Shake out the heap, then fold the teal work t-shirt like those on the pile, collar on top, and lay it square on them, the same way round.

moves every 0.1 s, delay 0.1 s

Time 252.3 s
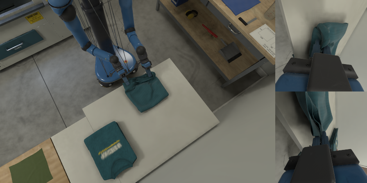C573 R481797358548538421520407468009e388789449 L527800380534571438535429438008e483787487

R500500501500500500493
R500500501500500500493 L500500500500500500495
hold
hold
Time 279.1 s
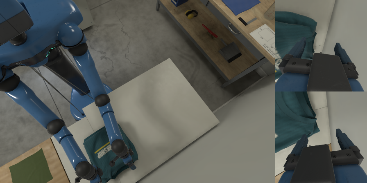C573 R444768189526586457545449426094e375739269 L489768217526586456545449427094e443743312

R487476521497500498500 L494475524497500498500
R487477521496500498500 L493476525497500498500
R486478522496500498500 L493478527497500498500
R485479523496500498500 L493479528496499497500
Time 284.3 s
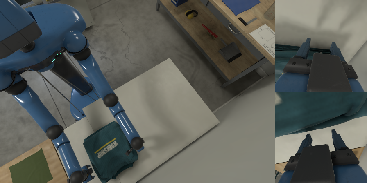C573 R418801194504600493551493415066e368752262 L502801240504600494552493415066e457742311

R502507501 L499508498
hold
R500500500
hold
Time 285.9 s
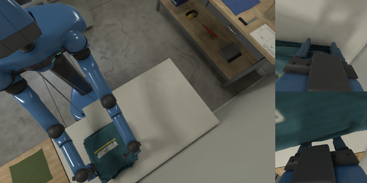C573 R423802197504600494552493415066e371750263 L496802236504600494552493415066e454738308

R504494503 L494494497
R505494503 L494494496
R505494504 L494495496
R506495504 L493496496
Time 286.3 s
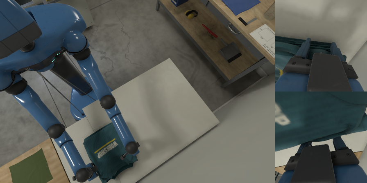C573 R425799198504600494552493415066e372749263 L494799235504600495552493415066e453738308

R509495505 L490497495
R509497506 L490498495
R509499506 L490500494
R508501505
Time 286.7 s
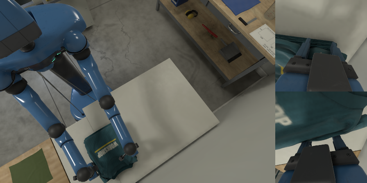C573 R426797199502600493553493415066e373747264 L492797234505600495551493414066e451738307

hold
L496505497
hold
hold
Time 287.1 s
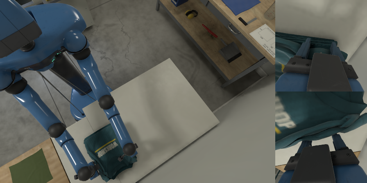C573 R428797201503600494552493415066e374746264 L491797233504600495551494414066e451737306

hold
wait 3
R500502499 L499502498
hold
R501500499 L499500498
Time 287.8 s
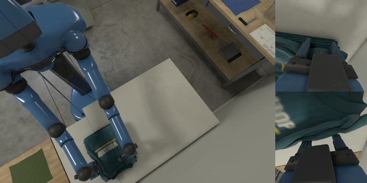C573 R428797201504600494552493415066e374746264 L490797233504600495552494415066e451737306

R501499499 L499499498
R502498500 L499498498
R503498501 L498498499
R504499502 L498499499
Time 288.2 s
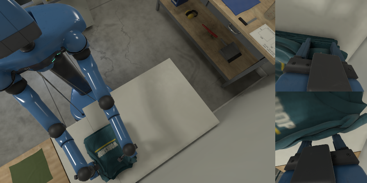C573 R429796201504600494552493415066e374746264 L490796232504600495552494415066e451738306

R504499502 L498500498
R503500502 L497499498
R502500502
L499500500
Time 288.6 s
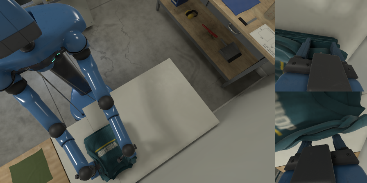C573 R430796201504600494552493415066e375746264 L489796232504600495552493415066e450737306

hold
L500500500
hold
hold
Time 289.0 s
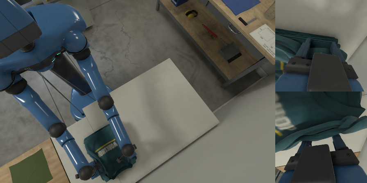C573 R430796202504600494552493415066e375746264 L489796232504600495552493415066e450737306

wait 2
R497500498 L503500502
R494500496 L506500504
R490500493 L510500507
R487500492 L513500508
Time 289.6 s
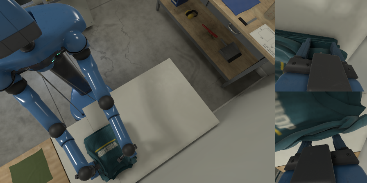C573 R429796201504600494552493415066e374746264 L490796233504600494552493415066e451738307

R485500491 L514500509
R485499492 L513498509
R486498492 L513498509
R487497493 L512496509
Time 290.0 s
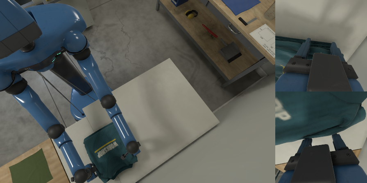C573 R422796197504600494552493415066e370749262 L497796237504600494552493415066e455740309

R489493496499500500500 L510493509499500499500
R491489500498500499500 L507490509498500498500
R494486502497500498500 L503487508498500499500
R496485502 L501485506498500499500
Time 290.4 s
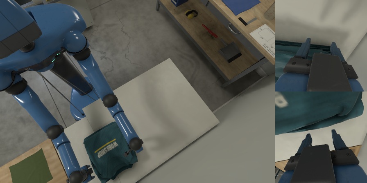C573 R418793195505600492552491415066e368752262 L500793240505600493552491415066e455744312

R497484501498500499500 L499484504498500499500
R498484501498500499500 L498485504498500499500
R498488502 L499487503
R499492501499500500500 L499492502499500499500
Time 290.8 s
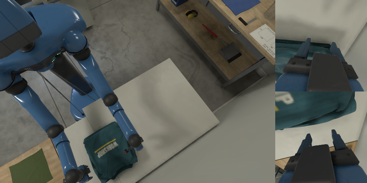C573 R417786196507599489551487415066e367754263 L500786242507599489552487415066e455749313

R500496500 L499495501
R500498501
hold
R500500500
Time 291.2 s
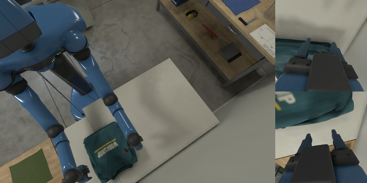C573 R416784196507599488551486415066e367754263 L500784243507599488552486415066e455750314

R500499500500500499528 L500498500500500500528
R501492501498500498500 L499492501498500499500
R503483503496500498500 L498484502496500498500
R507474507494500497500 L496474503494500496500
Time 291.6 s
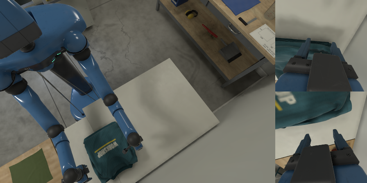C573 R417780196509598485551482416089e368755263 L500780243509599485551483416076e454751314

R509467511492500495500 L494468505492500495500
R512467514490500494500 L492467506490500494500
R514469516489500493500 L491469507489500493500
R516472519488500493500 L491472508488500493500
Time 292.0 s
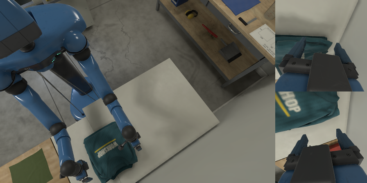C573 R422766202518594471549466420094e370759268 L497766245518594471549466420094e452758317

R518475522488500493500 L490475508488500493500
R519479524488500493500 L489478509489500493500
R518481524489500493500 L489481510490500493500
R515486521492500495500 L491487509492500495500
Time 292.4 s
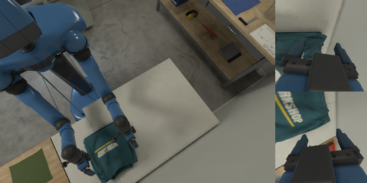C573 R430756213528584454544446428094e374764277 L492756249528585455544447428094e448767321

R511492515494500496500 L493492507494500497500
R506496507 L497496503
R502499502
L500500499500500500500
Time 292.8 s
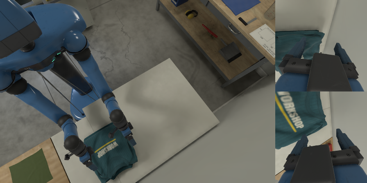C573 R434754217531581450542441431094e375766280 L490754251530581450542442431094e447769322

hold
R499500499500500500460 L500500500500500500460
R495503495502500501460 L502502498502500501460
R491507488504500503460 L504507495504500502460
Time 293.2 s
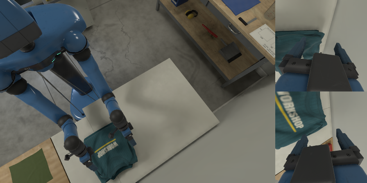C573 R433754216530581450542442431094e375766280 L490754251530581450543442431094e447769322

R487512480506500504500 L507512492507500504500
R484516475508500505460 L509516489509500505460
R483519474510500506460 L510519488509500506466
R484521475511500506500 L510522488510500506500
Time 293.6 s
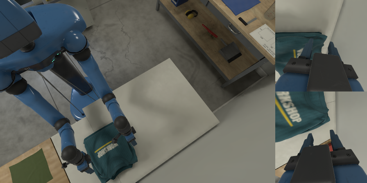C573 R426762205523589461546455424047e371762272 L494762246523589462547455424036e450763319

R486523477511500506500 L509524490511500506500
R488526480511500507500 L508526490511500507500
R490530482510500506500 L508529491510500507500
R492532484509500506500 L508531491509500506500
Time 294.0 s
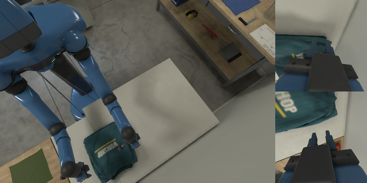C573 R421774196514596477550473418030e369755264 L498774241514597478550474418030e453754315

R494532487509500506500 L507533492509500505500
R496533490509500505500 L505534493508500505500
R499535493507500504500 L501535494507500504500
R502534496506500503500 L499533496506500503500
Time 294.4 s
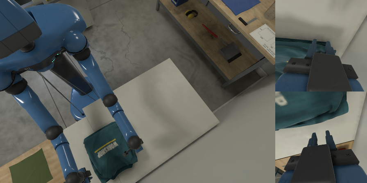C573 R419789191506599490552489415030e369746260 L500789238506599491552489415030e455742311

R503527500504500502500 L497527497503500502500
R503519502501500501500 L497518497501500501500
R503509502 L498509498
R501502501
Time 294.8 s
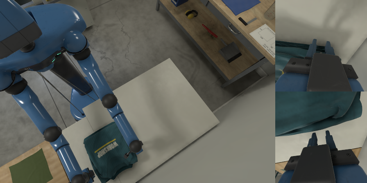C573 R420798191504600494552493415030e370742258 L499798237504600495552494415030e456736309

hold
hold
R502499501 L498500499
R503499502 L497500498
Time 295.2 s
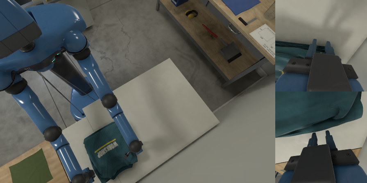C573 R421799191504600494552493415030e370742259 L499798237504600495552493415030e456735308

R504499503 L495499497
R505499503 L493498497
R506497503 L493498496
R505496504 L493497496
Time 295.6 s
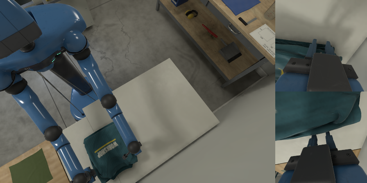C573 R423798193504600494552493415030e372740259 L497798235504600495552493415030e454735308

R505496504 L493496496
R506497504 L494496497
R507496504 L494496497
R507496504 L494498497
